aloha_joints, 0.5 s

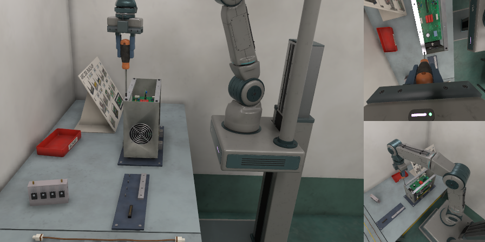R joints -19 13 -7 83 2 84 109, 522 110 415, 0 0 -100, -99 12 0, 31. Torso joints 506. Base. Camera 388 1250 639, -6 -92 -38, -100 4 6
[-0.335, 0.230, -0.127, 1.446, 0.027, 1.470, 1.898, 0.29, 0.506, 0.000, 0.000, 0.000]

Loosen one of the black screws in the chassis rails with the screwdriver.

[-0.323, 0.232, -0.113, 1.477, 0.024, 1.438, 1.778, 0.20, 0.506, 0.000, 0.000, 0.000]
